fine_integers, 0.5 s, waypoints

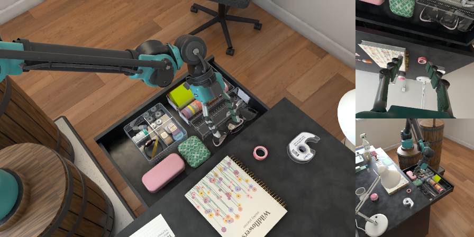R 517 645 209, 60 -1 -80, 0 100 -1, 66. Camera 792 329 1004, -42 24 -87, 62 78 -9
51728,64460,20897,8,24973,-73,6640

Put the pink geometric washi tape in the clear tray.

60247,68629,18033,-41,23645,45,6621
